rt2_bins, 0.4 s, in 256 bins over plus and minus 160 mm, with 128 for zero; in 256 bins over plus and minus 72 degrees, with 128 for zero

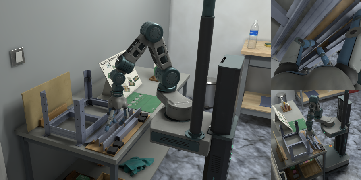R 381 81 53, 0 0 -100, -100 -1 0, 16, tips 0 -18 158, 124 0 138, 0 17 157, -124 0 138. Base. Camera -262 1275 791, 38 -84 -38, -91 -42 1

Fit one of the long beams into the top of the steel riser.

0 128 128 124 128 128 128 230 128 128 128 128 128 128 128 128 128 128 128 128 128 128 128
